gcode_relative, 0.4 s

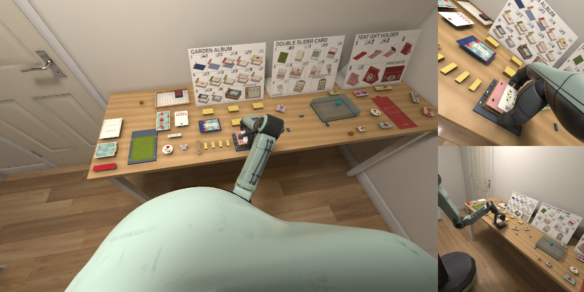R 509 -313 49, 2 -1 -100, 98 -17 2, 78, tips 19 7 149, 31 104 150, 7 104 150, -13 50 70. Base. Head -19 58. Camera 96 -23 720, 51 -18 -84, -33 -94 0

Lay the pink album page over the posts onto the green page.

G91 G1 X0.4 Y0.9 Z-4.2 A0.0 B0.0 C0.0 S63.8
